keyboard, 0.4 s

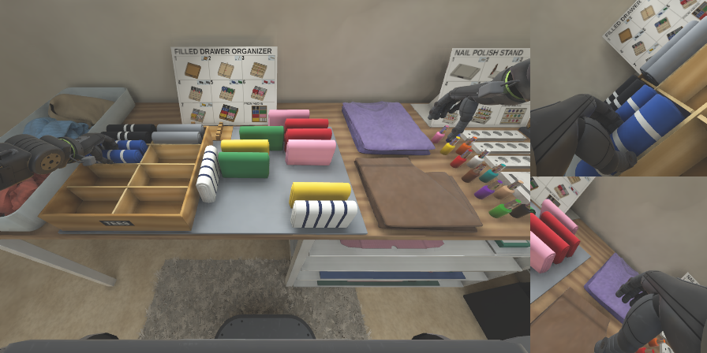R 419 284 394, 1 100 0, 0 0 100, 63, tips 12 1 105, 18 77 106, 4 77 106, -10 77 102, -23 78 90. L -482 440 454, 0 96 30, 0 30 -96, 33, tips 12 -15 104, 18 -61 105, 3 -61 105, -10 -61 102, -23 -57 92. Base. Head 0 50. Camera 546, 0 77 64, 100 0 0

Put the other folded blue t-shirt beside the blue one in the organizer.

R> x1 L> a1 r6 s1 thumb 0 15 3 index 0 -8 2 middle 0 -6 1 ring 0 -3 0 little 0 -2 0
